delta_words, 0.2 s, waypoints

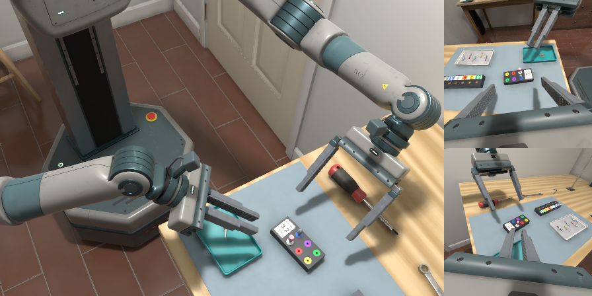R 69 790 380, 82 57 -9, -11 0 -99, 19. L 226 799 415, -55 71 -44, -63 0 78, 128. Camera 881, 1 82 58, 100 -2 0

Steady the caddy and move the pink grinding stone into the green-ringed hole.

R right 20 down 5 near 1 L left 15 down 9 near 12
